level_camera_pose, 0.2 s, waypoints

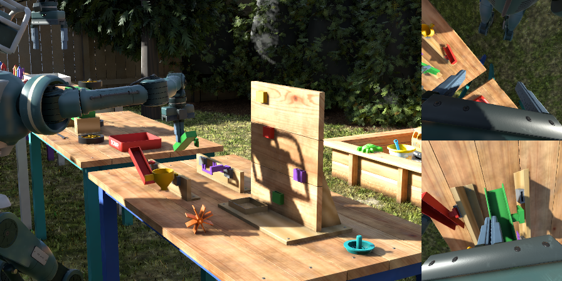R -117 436 2243, 5 100 0, 89 -4 46, 2. L -567 96 2233, 0 100 0, -92 0 39, 110. Base. Camera 594, 0 19 98, 100 1 0
R471609811505600500589496546002 L358524808500600500408500539110 B500500500

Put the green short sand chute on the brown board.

R460595796505600499589496546000 B499500500
